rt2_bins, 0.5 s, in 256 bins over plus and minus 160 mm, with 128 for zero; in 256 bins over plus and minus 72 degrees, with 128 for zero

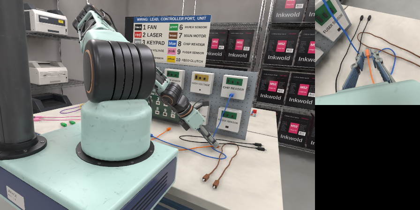R 549 -74 31, 49 -51 -71, -72 -70 1, 26. Base. Camera -254 -241 369, 85 46 -24, 49 -87 7

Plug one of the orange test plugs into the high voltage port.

0 128 127 125 128 128 126 207 128 128 128
